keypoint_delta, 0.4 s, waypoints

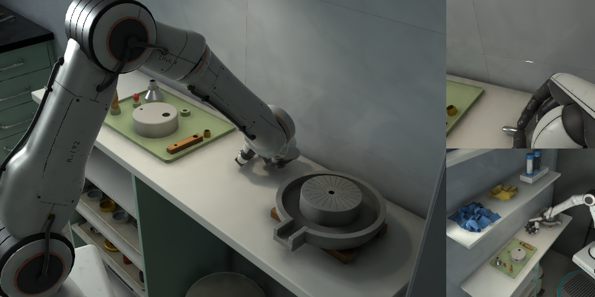R 63 717 1093, -41 82 40, 70 0 72, 0, tips 25 52 154, 26 79 157, 9 63 91, -14 60 81, -31 59 74. Camera 728, 0 53 85, 100 0 0

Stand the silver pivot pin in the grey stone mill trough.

R501492501497501493503501500t501504499i501496498m500501500r500500500l501500500
